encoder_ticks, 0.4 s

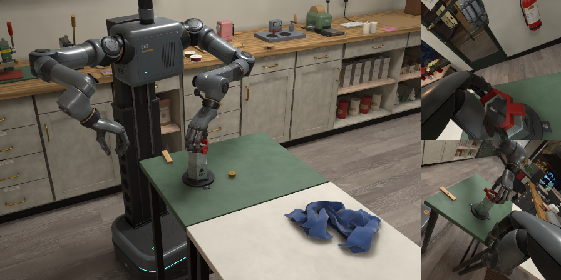R joints 40 92 -37 85 130 -79 -73, 520 -446 227, 0 0 -100, 25 97 0, 14, tips 17 31 123, 25 62 125, 6 62 124, -14 62 121. L joints 65 28 -62 94 70 -59 1, 555 -125 157, -1 0 -100, -31 95 0, 73, tips 17 -4 124, 28 -93 125, 6 -93 125, -16 -89 121. Torso joints 750. Base. Camera 1707 -999 923, -69 56 -46, 63 77 -1
2506,3094,1623,3014,3532,1144,1212,14,17,31,123,25,62,125,6,62,124,-14,62,121,2785,2366,1340,3114,2844,1378,2060,73,17,-4,124,28,-93,125,6,-93,125,-16,-89,121,750,0,0,2048

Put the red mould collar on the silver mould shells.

2506,3094,1623,3014,3532,1145,1212,14,17,31,123,24,62,125,6,62,124,-14,62,121,2773,2363,1335,3109,2839,1392,2048,58,18,-26,123,27,-82,126,6,-82,124,-16,-88,121,750,0,0,2048
